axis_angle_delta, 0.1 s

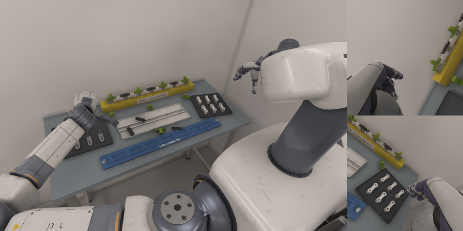R 453 -360 256, 0 0 -100, 100 0 0, 96, tips 15 -12 123, 21 106 124, 4 106 125, -13 107 122, -28 104 102. L 656 285 173, 56 9 -82, -76 46 -46, 72, tips 15 12 123, 16 -106 124, 6 -44 74, -10 -40 66, -21 -39 60. Base. Camera -21 321 712, 62 -41 -67, -49 -87 8

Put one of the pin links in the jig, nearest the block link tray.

right position: 0.0 0.0 0.0
left position: -0.7 0.9 -1.1; rotation: -0.37 0.66 0.66 4.9; gripper: 7.2; thumb: 0.0 0.0 0.0; index: 0.0 0.0 0.0; middle: 0.0 0.0 0.0; ring: 0.0 0.0 0.0; little: 0.0 0.0 0.0
base: 0.0 0.0 0.0
